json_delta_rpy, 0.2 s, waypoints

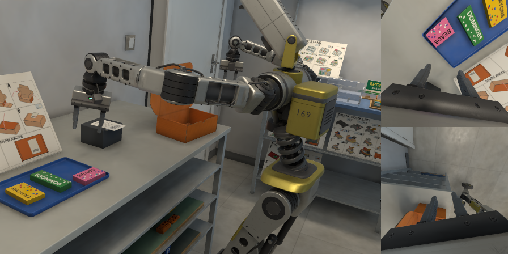R 443 -348 192, 0 0 -100, -88 -48 0, 35. L 467 515 152, 19 1 -98, 72 68 14, 64. Base. Camera -392 1252 540, 52 -80 -31, -82 -57 10

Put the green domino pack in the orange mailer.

{"right": {"position": {"x": 0.0, "y": 0.0, "z": -0.2}}, "left": {"position": {"x": -0.4, "y": 42.1, "z": -11.0}, "rotation": {"roll": -2.6, "pitch": 0.7, "yaw": 16.5}, "grip": 0.61}}
